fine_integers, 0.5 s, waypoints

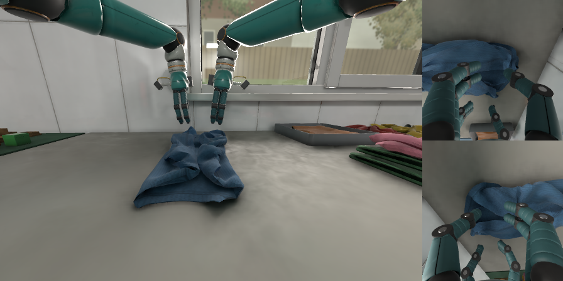R 667 -21 861, 3 14 -99, -100 10 -1, 37, tips 0 -28 145, 12 27 147, -12 27 147. L 689 91 860, 3 -11 -99, 100 2 3, 37, tips 0 27 145, 12 -27 147, -12 -27 147. Base. Head 0 15. Camera 183 0 911, 97 0 -26, 0 -100 0
66711,-2109,86057,-20357,22396,1273,3725,0,-2766,14547,1151,2661,14660,-1152,2677,14679,68866,9117,85952,21343,21649,-834,3701,0,2740,14543,1151,-2671,14682,-1152,-2671,14681,0,0,0,2,2622

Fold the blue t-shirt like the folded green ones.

67006,-1964,85654,-21517,21411,1294,3709,0,-2781,14544,1151,2682,14657,-1151,2698,14676,68898,8720,85629,21534,21474,-1068,3793,0,2839,14543,1152,-2616,14676,-1151,-2616,14675,-2,-12,0,25,2622
